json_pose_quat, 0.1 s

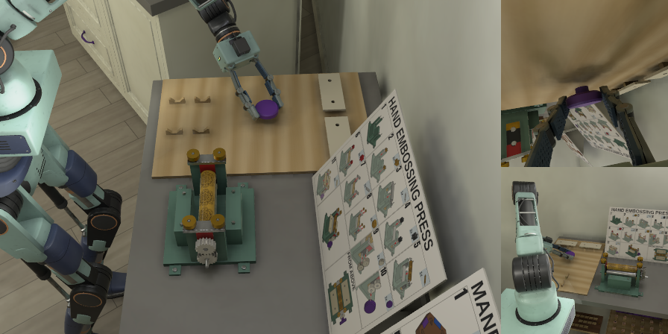R 595 89 52, 43 -74 -52, 87 50 1, 56. Base. Camera 575 -966 1046, -1 65 -76, 100 -2 -3
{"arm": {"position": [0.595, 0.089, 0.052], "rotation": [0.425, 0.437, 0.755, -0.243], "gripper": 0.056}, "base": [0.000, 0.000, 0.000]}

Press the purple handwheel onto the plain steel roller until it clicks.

{"arm": {"position": [0.587, 0.061, 0.089], "rotation": [0.393, 0.463, 0.767, -0.207], "gripper": 0.046}}
